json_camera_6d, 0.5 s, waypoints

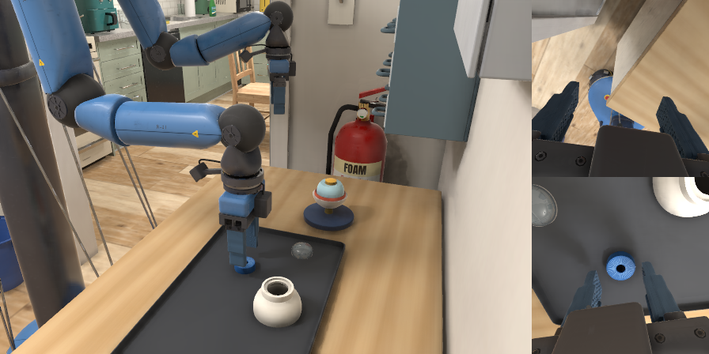R -38 127 746, 0 91 42, -30 40 -86, 50. L 32 -198 1151, 0 91 42, 6 42 -91, 94. Base. Camera 473, 0 -91 -42
{"right": {"position": [-0.038, 0.127, 0.746], "rotation": [0.952, 0.130, -0.276, -0.305, 0.400, -0.864], "gripper": 0.050}, "left": {"position": [0.032, -0.198, 1.151], "rotation": [0.998, -0.026, 0.050, 0.057, 0.419, -0.906], "gripper": 0.094}, "base": [0.000, 0.000, 0.000]}

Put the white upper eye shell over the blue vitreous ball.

{"right": {"position": [-0.038, 0.149, 0.756], "rotation": [0.952, 0.131, -0.276, -0.305, 0.400, -0.864], "gripper": 0.050}, "left": {"position": [0.032, -0.198, 1.151], "rotation": [0.998, -0.027, 0.050, 0.057, 0.419, -0.906], "gripper": 0.094}, "base": [0.000, 0.000, 0.000]}
